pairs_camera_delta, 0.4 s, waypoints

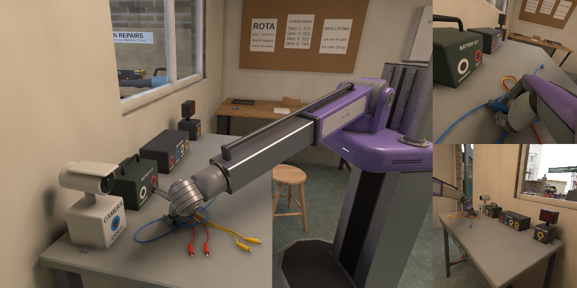R -133 227 767, -43 76 48, 34 -36 87, 4, tips 15 30 121, 16 63 122, 7 36 86, -9 31 78, -18 32 70. Base. Camera 514, 3 -93 -37

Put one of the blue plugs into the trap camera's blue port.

position x=+1 y=+1 z=+1 rotation rx=+5.2 ry=-2.4 rz=+8.5 grip=+2 thumb thumb_x=+0 thumb_y=-1 thumb_z=+1 index index_x=-1 index_y=+3 index_z=+0 middle middle_x=+0 middle_y=+0 middle_z=+1 ring ring_x=+0 ring_y=+0 ring_z=+0 little little_x=+0 little_y=+0 little_z=+1 | base forward=+0 left=+0 turn_left=+0.0
